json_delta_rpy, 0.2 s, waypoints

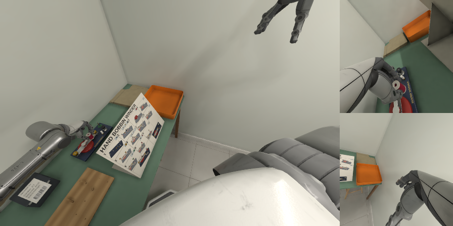R 384 -584 615, 0 0 -100, 100 0 0, 104, tips 9 -10 133, 25 112 135, 7 113 135, -11 113 131. L 654 247 129, -1 0 -100, -86 51 1, 19, tips 15 -31 134, 26 -65 135, 7 -67 135, -11 -47 60. Base. Camera 124 -36 736, 59 -29 -76, -45 -90 0

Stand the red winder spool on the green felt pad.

{"right": {"position": {"x": -0.1, "y": 0.1, "z": 0.0}, "rotation": {"roll": 0.1, "pitch": 0.0, "yaw": 0.0}}, "left": {"position": {"x": 51.5, "y": -10.2, "z": 1.1}, "rotation": {"roll": 0.1, "pitch": -0.6, "yaw": 0.1}, "grip": 0.04, "thumb": {"thumb_x": 0.7, "thumb_y": -11.3, "thumb_z": -2.4}, "index": {"index_x": -1.0, "index_y": 5.8, "index_z": -2.2}, "middle": {"middle_x": -0.4, "middle_y": 4.6, "middle_z": -1.3}, "ring": {"ring_x": 0.0, "ring_y": -0.1, "ring_z": 0.0}}}
